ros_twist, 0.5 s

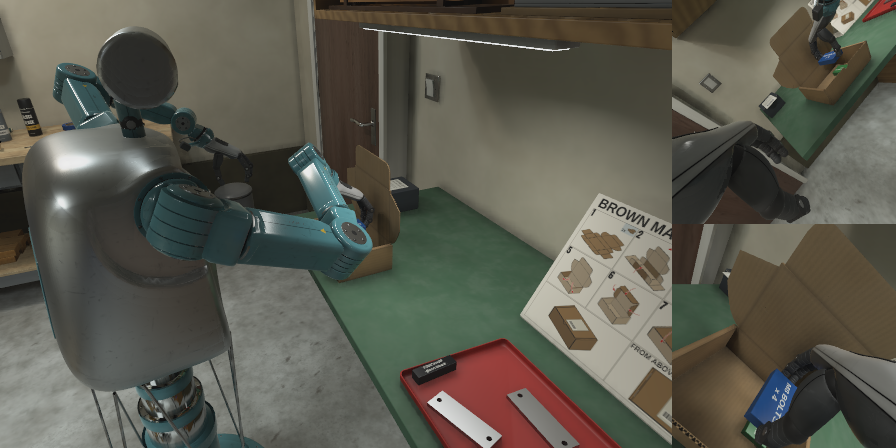R 527 -16 957, 0 -1 -100, 97 -24 0, 70, tips 16 5 124, 21 89 125, 4 89 126. L 388 382 1004, 5 -2 -100, -90 42 -5, 60, tips 15 -10 124, 21 -84 125, 4 -85 125. Base. Camera -89 -862 1496, 50 74 -46, 81 -58 -5

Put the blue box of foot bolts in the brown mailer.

right_twist: {linear: {x: 0.037, y: 0.118, z: -0.127}, angular: {x: 0.00, y: 0.00, z: 0.00}}
right_gripper: {position: 0.055}
right_thumb: {thumb_x: 0.000, thumb_y: 0.000, thumb_z: 0.000}
right_index: {index_x: 0.000, index_y: 0.000, index_z: 0.000}
right_middle: {middle_x: 0.000, middle_y: 0.000, middle_z: 0.000}
left_twist: {linear: {x: 0.000, y: 0.000, z: 0.000}, angular: {x: 0.00, y: 0.00, z: 0.00}}
left_gripper: {position: 0.060}
left_thumb: {thumb_x: 0.000, thumb_y: 0.000, thumb_z: 0.000}
left_index: {index_x: 0.000, index_y: 0.000, index_z: 0.000}
left_middle: {middle_x: 0.000, middle_y: 0.000, middle_z: 0.000}
cmd_vel: {linear: {x: 0.000, y: 0.000}, angular: {z: 0.000}}
